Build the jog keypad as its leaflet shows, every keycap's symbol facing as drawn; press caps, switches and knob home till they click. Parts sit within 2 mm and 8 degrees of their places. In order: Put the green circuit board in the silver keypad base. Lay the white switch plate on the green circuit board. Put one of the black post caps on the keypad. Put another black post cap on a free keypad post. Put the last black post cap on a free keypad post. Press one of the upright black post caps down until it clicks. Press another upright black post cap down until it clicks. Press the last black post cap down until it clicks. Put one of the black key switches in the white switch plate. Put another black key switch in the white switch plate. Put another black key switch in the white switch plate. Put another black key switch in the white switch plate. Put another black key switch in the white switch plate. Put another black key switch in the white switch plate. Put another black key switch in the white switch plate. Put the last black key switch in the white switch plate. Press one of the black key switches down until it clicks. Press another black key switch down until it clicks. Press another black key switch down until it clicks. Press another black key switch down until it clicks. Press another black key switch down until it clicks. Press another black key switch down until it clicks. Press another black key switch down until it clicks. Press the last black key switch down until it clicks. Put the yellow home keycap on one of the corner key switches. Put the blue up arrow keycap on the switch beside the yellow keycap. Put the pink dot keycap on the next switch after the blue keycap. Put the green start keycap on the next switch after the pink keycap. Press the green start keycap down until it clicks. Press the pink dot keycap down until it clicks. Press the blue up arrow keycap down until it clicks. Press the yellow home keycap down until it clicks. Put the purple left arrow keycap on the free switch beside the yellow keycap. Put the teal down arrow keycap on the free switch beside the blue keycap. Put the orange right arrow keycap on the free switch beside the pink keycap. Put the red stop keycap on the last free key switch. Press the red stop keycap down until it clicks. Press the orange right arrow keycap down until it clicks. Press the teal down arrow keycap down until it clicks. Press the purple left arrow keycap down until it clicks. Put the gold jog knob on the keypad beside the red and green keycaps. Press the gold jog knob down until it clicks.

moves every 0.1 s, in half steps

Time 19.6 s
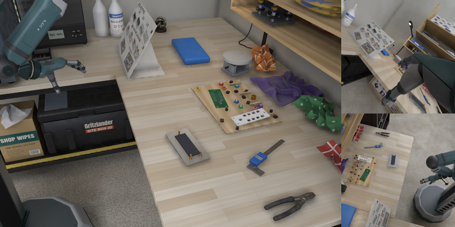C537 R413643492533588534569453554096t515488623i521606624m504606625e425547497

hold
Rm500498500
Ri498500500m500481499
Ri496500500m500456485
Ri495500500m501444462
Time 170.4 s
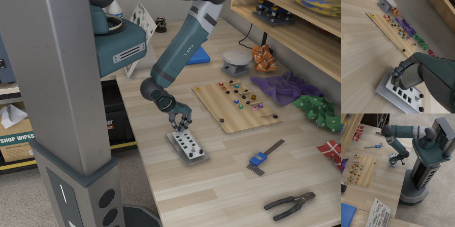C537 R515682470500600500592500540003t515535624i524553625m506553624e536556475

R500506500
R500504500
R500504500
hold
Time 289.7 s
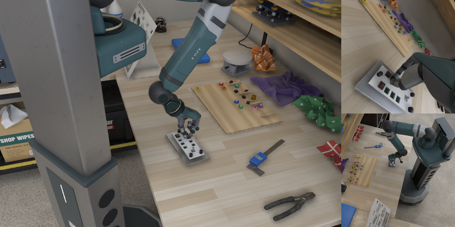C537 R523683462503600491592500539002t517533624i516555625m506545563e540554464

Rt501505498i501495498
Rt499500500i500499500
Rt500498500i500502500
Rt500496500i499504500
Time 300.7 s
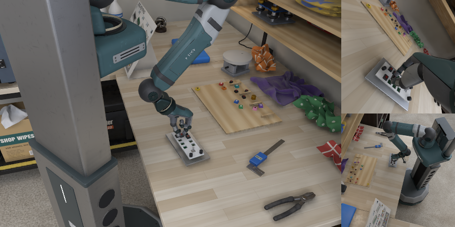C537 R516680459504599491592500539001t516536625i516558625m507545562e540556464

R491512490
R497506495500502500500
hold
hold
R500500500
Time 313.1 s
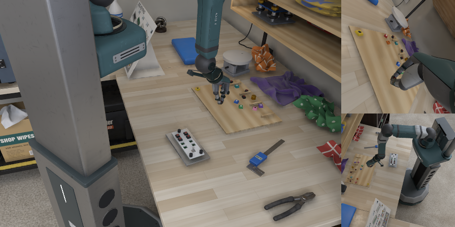C537 R558677509510599490572499569002t516534624i517556626m507545562e529537488

R439502402499512502500
R439502402499514502500
R439500402500514500500
R439502404500516500500
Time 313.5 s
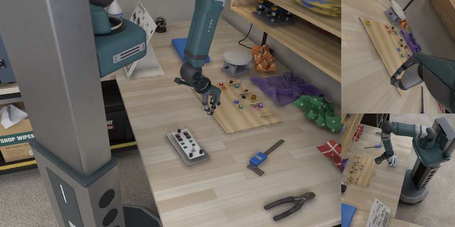C537 R545677489509599489579500562002t516534624i517556626m507545562e533538481

R439502402500518500500
R441502403500520500500
R441502403498522500500
R444504405498524500500
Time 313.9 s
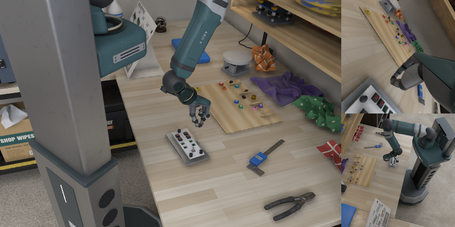C537 R533677470507599488586500550002t516534624i517556626m507545562e538543470

R451510419500522500500
R469518448500516500500
R485520473500508500500
R494516485498504500500
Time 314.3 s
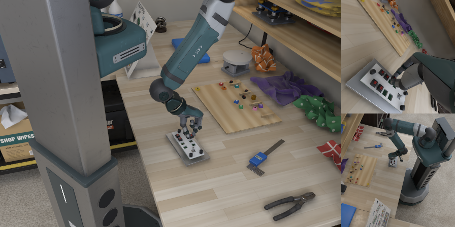C537 R525680459506599488592500540002t516534624i517556626m507545562e541552461

R496508491
R499504494500502500500
hold
hold
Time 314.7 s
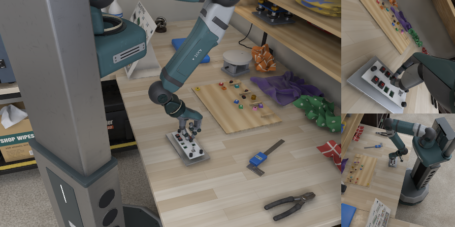C537 R525681457506599487592500539002t516534624i517556626m507545562e542553459

R500500500
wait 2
R502504501
R504506501
R504508501
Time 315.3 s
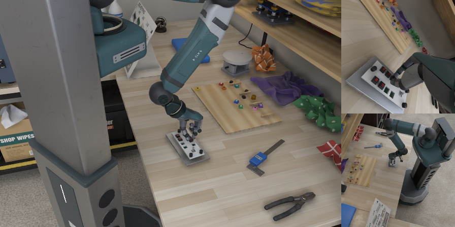C537 R525682457506599487592500539002t516534624i517556626m507545562e541553459

R502506500
R500504500
R500504500
hold
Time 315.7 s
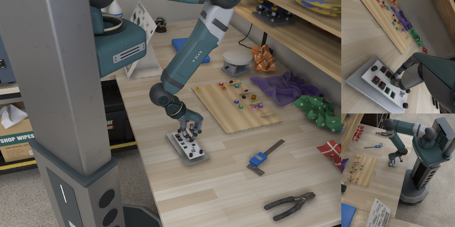C537 R525683458506599487592500539002t516534624i517556626m507545562e541554459

hold
hold
Rt501508498i501492497
Rt500503499i500497499
Rt500499500i500501500
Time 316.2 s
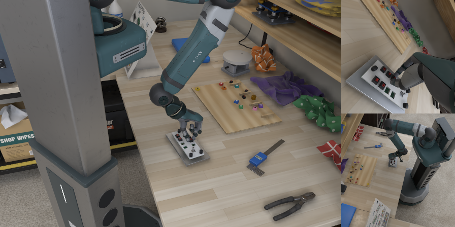C537 R525683458505599487592500539002t516533624i516556626m507545562e541554459

Rt500497500i500503500
Rt500495500i500505500
Rt500493500i499509499m500499505
Rt500493500i499507499m500499504
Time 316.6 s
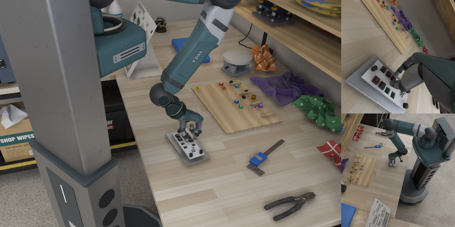C537 R525683457505599487592500539010t516528624i516563625m507544565e541554459

Rt500494500i499504500m500499508
R500498500t499495500m500500505
R503484503
R509470510500498500500t500502501m499500502
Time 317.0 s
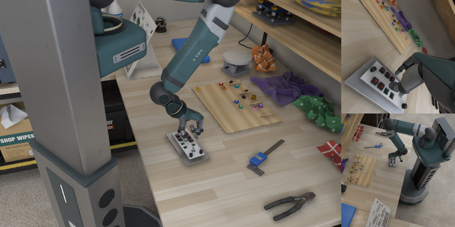C537 R526681458506599487592500539017t515523624i515566626m507544571e541553459

R531470534502494501500t500505501m499500502
R554476561507492502500t500505500
R572486583509494504500t500504500m500500502
R581494593511494503500m500500502
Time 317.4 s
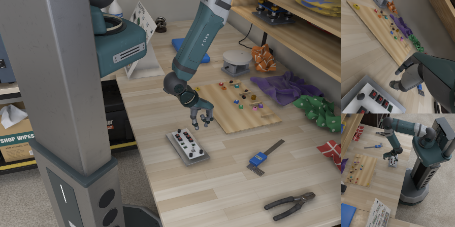C537 R538677471504600492590500543011t515528625i515565626m506544573e539543467

R586498598511496503500t500501500
R584498599511498503500
R584498601511500503500
R584498601511502503500
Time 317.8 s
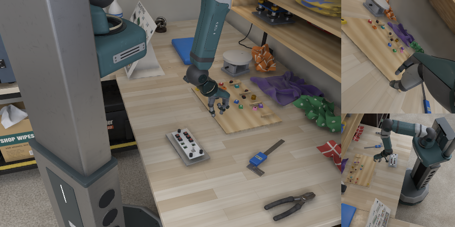C537 R555677491502600500590499544011t515529625i515565626m506544574e535537476

R584498599512504505500
R584500599510504506500
R584500597510504506500
R584500597511506503500
